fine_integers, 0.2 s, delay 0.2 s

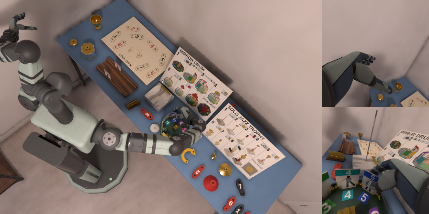R 433 -423 112, -17 56 -81, 86 49 16, 22, tips 12 21 105, 20 56 105, 5 56 105, -8 34 52. L 387 428 489, 83 -31 -46, -38 -92 -8, 81, tips 13 10 103, 18 -89 104, 3 -89 105, -11 -90 102. Base. Camera -100 -440 1586, 34 7 -94, 44 -89 9
43322,-42266,11230,-12606,-23076,-5976,2231,1244,2096,10455,1996,5578,10502,523,5596,10536,-846,3371,5178,38725,42844,48864,25105,-5595,15508,8060,1263,1029,10332,1774,-8898,10427,334,-8948,10526,-1054,-9013,10208,0,0,0

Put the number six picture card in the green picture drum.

43390,-42316,12740,-12609,-23080,-5982,2387,1251,2060,10450,1995,5708,10503,520,5762,10539,-846,3342,5586,38730,42837,48859,25091,-5587,15520,8060,1263,1029,10332,1774,-8898,10427,333,-8948,10526,-1054,-9013,10208,-15,-9,-1
